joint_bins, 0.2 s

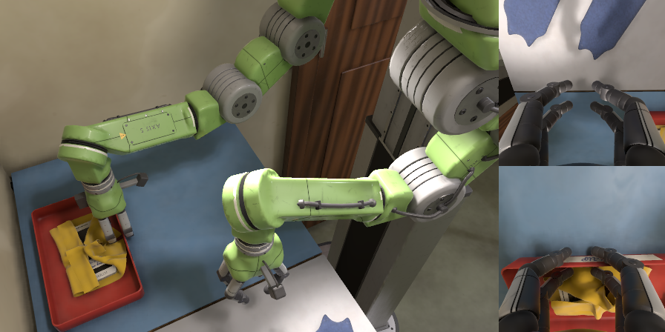R joints -17 20 25 54 137 125 54, 568 -44 19, 0 0 -100, -17 99 0, 28, tips 18 -22 146, 18 22 146, -18 21 146, -18 -22 146. L joints 2 -57 79 91 121 147 -54, 334 209 101, 0 0 -100, 99 14 0, 29, tips 19 22 146, 18 -22 147, -18 -22 147, -18 22 146. Torso joints 817. Base. Camera 443 539 820, -19 -63 -75, -96 28 1

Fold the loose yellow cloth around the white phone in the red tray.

128 128 128 128 128 128 128 57 128 129 128 128 127 128 128 127 128 128 129 128 128 128 128 128 128 128 128 58 128 128 128 128 128 128 128 128 128 128 128 128 128 128 128 128
